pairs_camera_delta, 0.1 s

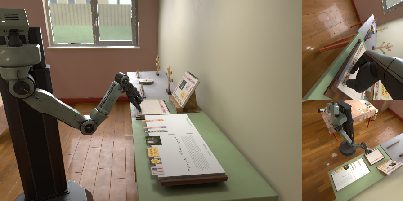R -78 56 1482, 51 85 15, -1 -17 99, 9, tips 20 35 148, 21 74 149, 8 51 87, -14 48 78. Base. Camera 559, 1 -94 -34

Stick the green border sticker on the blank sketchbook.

position x=-4 y=-8 z=+32 rotation rx=-0.1 ry=-0.2 rz=+0.1 grip=+9 thumb thumb_x=+0 thumb_y=-3 thumb_z=+1 index index_x=-2 index_y=+12 index_z=+2 middle middle_x=+0 middle_y=+1 middle_z=+2 ring ring_x=+0 ring_y=+0 ring_z=+1
